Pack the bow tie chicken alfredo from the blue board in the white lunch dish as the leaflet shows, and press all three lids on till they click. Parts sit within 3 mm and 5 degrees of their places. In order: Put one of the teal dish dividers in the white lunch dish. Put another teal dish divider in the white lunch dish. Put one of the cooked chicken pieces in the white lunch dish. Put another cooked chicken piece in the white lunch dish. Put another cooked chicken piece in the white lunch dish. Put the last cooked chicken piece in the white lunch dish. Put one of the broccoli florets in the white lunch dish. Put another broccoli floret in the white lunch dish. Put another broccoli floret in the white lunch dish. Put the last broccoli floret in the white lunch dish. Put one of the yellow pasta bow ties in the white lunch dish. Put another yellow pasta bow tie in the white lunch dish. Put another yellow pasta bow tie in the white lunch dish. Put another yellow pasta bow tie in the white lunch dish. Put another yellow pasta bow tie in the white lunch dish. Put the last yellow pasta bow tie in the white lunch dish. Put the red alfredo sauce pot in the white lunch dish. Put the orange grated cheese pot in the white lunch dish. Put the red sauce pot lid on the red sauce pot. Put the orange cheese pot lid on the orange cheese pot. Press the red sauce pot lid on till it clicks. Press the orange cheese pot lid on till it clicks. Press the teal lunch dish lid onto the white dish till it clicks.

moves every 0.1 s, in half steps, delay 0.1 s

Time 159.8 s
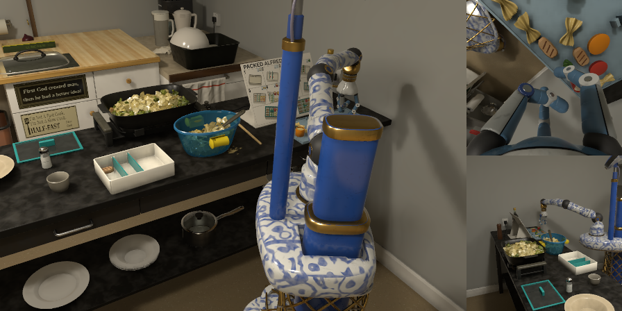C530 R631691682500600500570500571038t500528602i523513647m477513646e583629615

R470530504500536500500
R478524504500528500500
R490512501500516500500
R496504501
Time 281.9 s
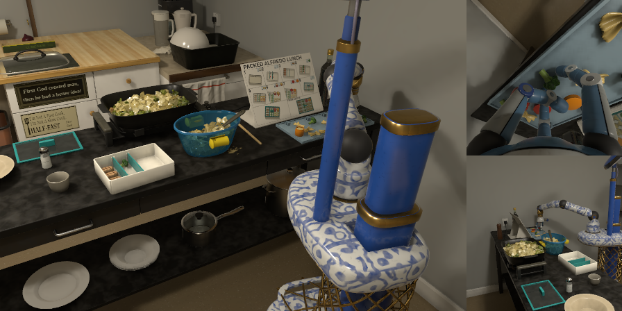C530 R640710694500600500425500567042t500528602i525515647m474515648e602631624

Ri496498500m505497500
Ri495497499m505497499
Ri495497499m505497499
Ri495498499m506497498
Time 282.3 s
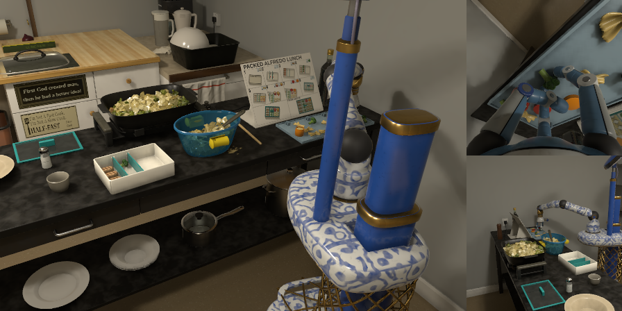C530 R640710694500600500425500567036t500528602i522512648m478512648e602631624

Rm506498499
Rm506500499
Rm505500499
R498494500
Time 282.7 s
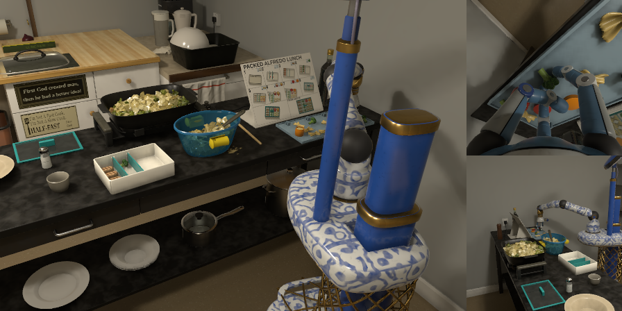C530 R640710694500600500425500567035t500528602i522511648m479511648e602631624

R492464498500502500500
R484432496500506500500
R462416490500518500500
R440420482500532500500e448454474
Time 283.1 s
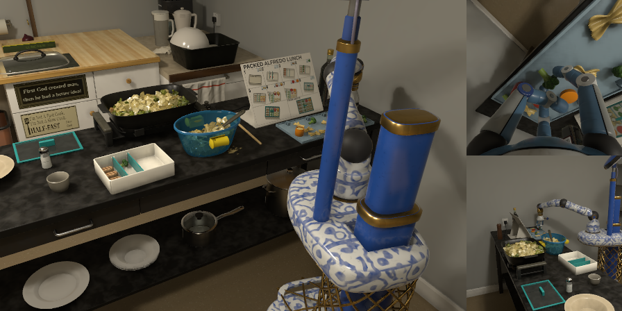C530 R637701693500600500428500569035t500528602i522511648m479511648e599624621

R426426477498540500500
R420430475498546500500
R420434475498550500500
R420434475498550498500
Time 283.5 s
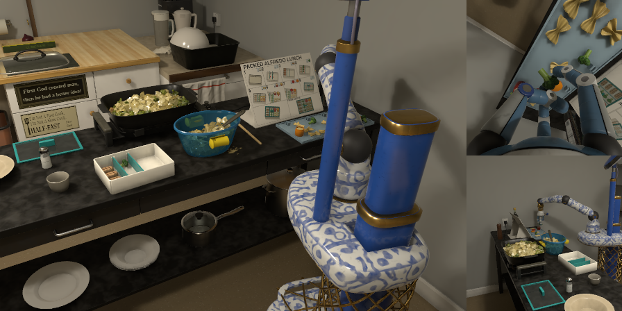C530 R622685689500600500452500588035t500528602i522511648m479511648e586615614

R420434475498550500500
R420434477500550500500e450476466
R420434477500546500500
R422438477498540500500
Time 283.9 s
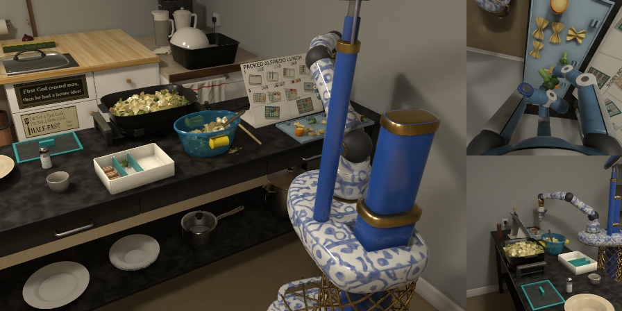C530 R605671683501600501487499599035t500528602i522511648m479511648e576609605

R440450482498530500500
R458464488498518500500
R476482494498508502500
hold
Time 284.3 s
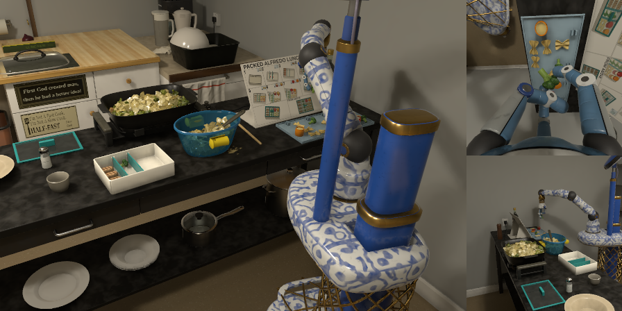C530 R593661680500600500506500600035t500528602i522511648m479511648e572606601

R500500500500500500500
hold
hold
hold
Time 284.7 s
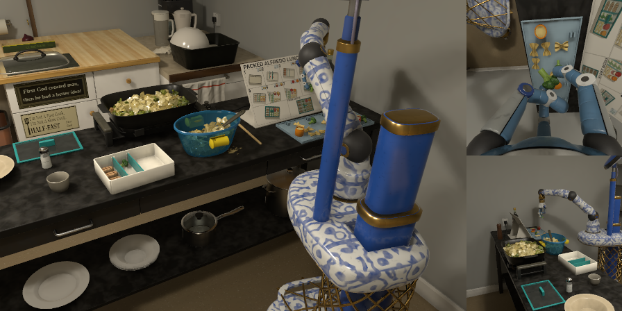C530 R593661680501600500506500600035t500528602i522511648m479511648e572606601

hold
B500504506
B500511516
B501520528
B501528539
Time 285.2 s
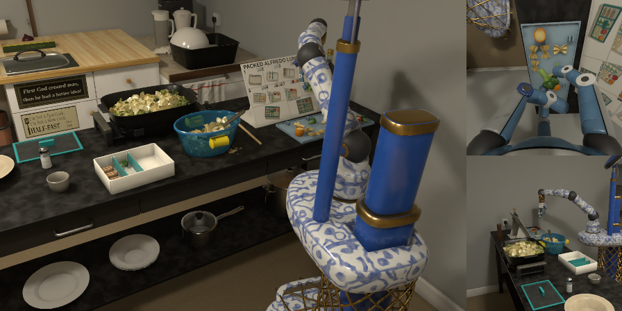C530 R585661679500600500503500600035t500528602i522511648m479511648e565606599

B500535550
B500541559
B500547567
B500552573
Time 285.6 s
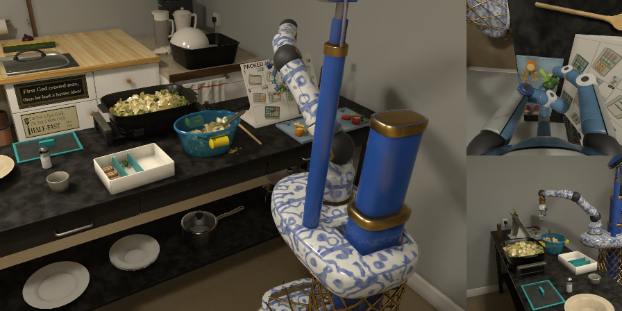C530 R548661669500600500487500599035t500528602i522511648m479511648e538606586

B499554577
B499556580
B499557581
B499556579
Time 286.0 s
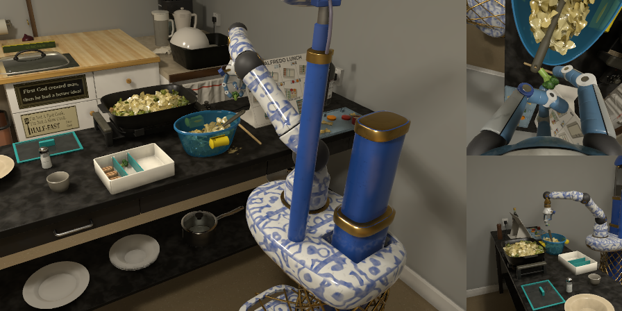C530 R496661645501600500465500594035t500528602i522511648m479511648e504606561

B499552574
B499549570
B500545564
B500538554
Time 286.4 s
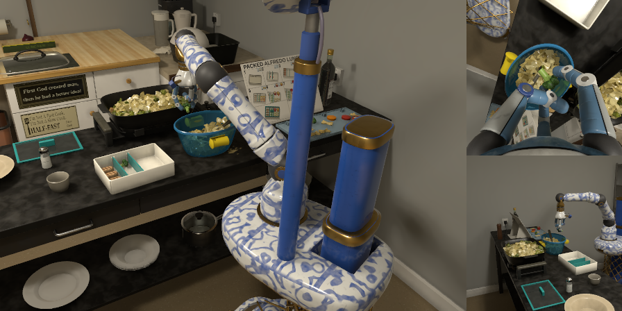C530 R453661612501600500446500584035t500528602i522511648m479511648e481606533

B501531544
B501524533
R501500501499500501500 B501516522
B500507510
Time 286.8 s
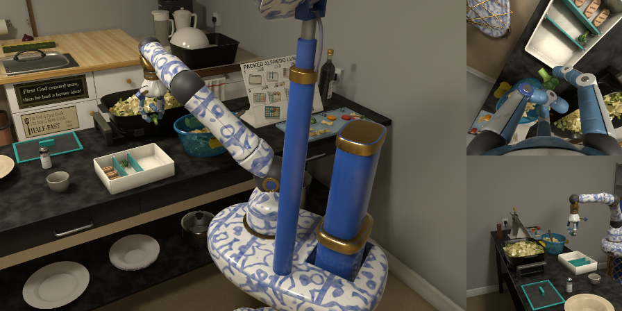C530 R433662589501600500436500577035t500528602i522511648m479511648e471606517

hold
hold
hold
hold
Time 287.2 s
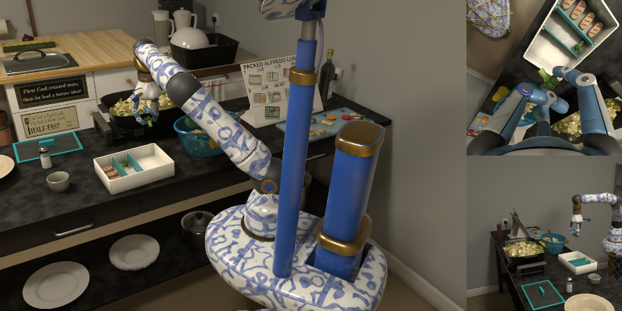C530 R431661588500600500435500576035t500528602i522511648m479511648e471606517

hold
hold
hold
R486524489504522501500
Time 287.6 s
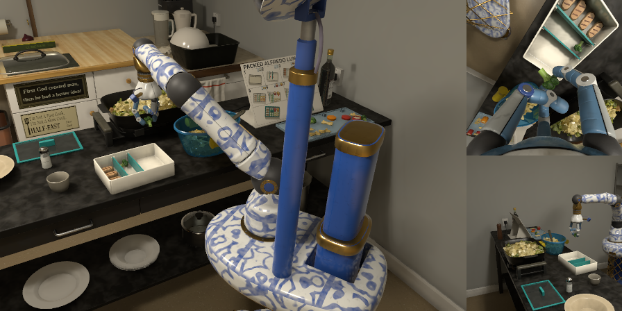C530 R432661588500600500435500576035t500528602i522511648m479511648e471606517

R473550479509546503500
R464560474513562501500
R466560475514570500500
R466558475514572500500e460542453
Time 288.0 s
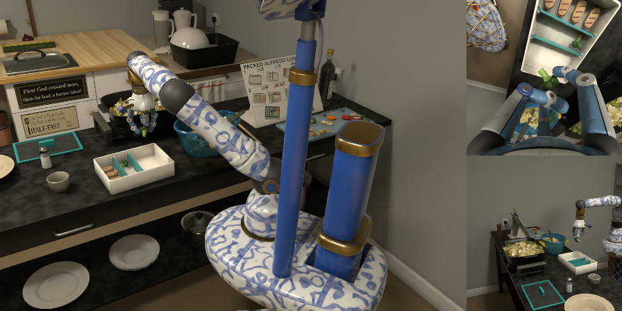C530 R425673583501600507472493596035t500528602i522511648m479511648e465610508

R467554477514572500500e458550457
R467554477514572497500
R466554478514572494500
R464558477513572493500
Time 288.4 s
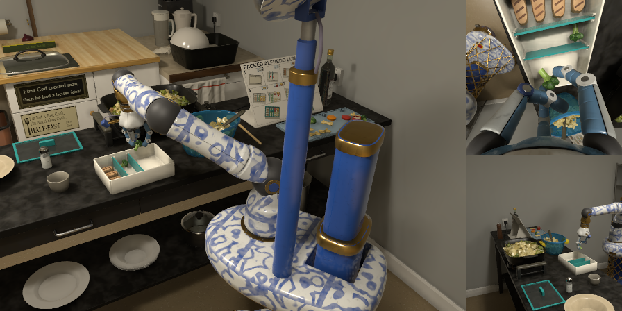C530 R418685578509599515523483596035t500528602i522511648m479511648e457622501

R464560477511568491500
R469552481507554493500
R476540485504536496500
R489522492501520499500
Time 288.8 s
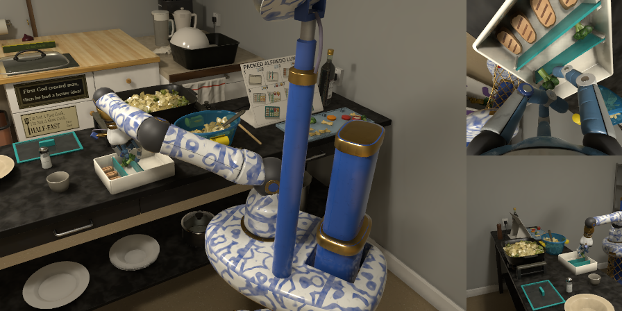C530 R412696574520597515557476578035t500528602i522511648m479511648e451634502

hold
hold
hold
hold
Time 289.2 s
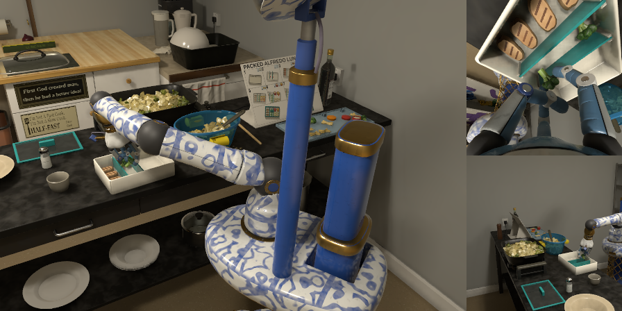C530 R411697573521597514560476576035t500528602i522511648m479511648e451635503

hold
R501530499503500500500e493518487
R501556499504500501500e490530479
R500556497
R501540499
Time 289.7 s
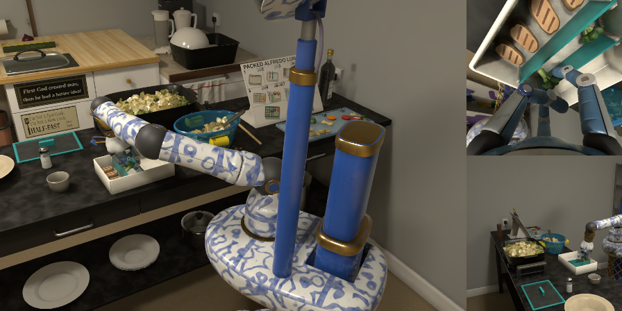C530 R411704573520597516560475576035t500528602i522511648m479511648e450639500

R500528500
R499520499
R500510500
R500504500
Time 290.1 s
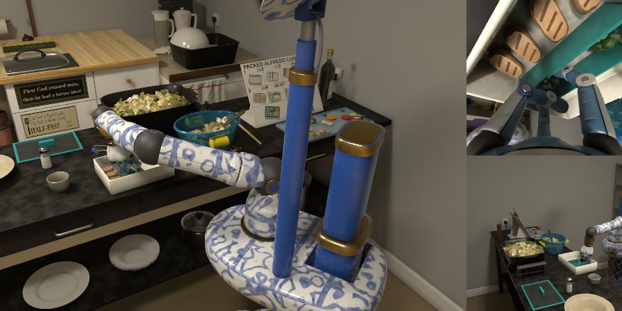C530 R411710573520597516560475576035t500528602i522511648m479511648e449641500

hold
hold
hold
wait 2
R500498497
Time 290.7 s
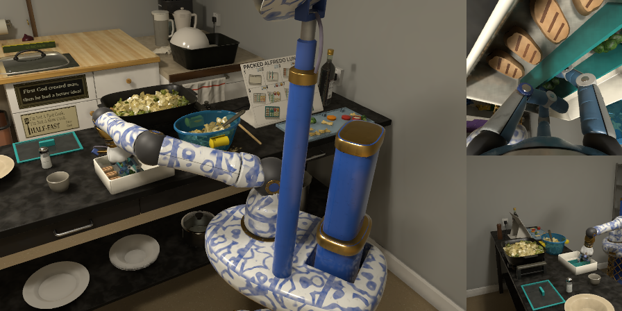C530 R411710573520597516560475576035t500528602i522511648m479511648e449641500

hold
hold
hold
Ri503502500m496502500
